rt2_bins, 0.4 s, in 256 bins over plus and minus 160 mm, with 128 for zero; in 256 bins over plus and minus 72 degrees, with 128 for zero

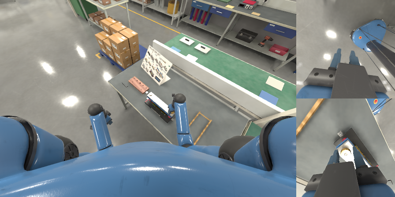R 419 -206 141, 0 0 -100, -27 96 0, 45. L 324 304 179, 0 0 -100, -60 -80 0, 30. Base. Head 0 60. Camera 97 0 928, 50 0 -87, 0 -100 0

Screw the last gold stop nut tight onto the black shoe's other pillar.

0 126 122 158 127 124 137 134 128 128 128 128 128 128 175 128 128 128 128 128
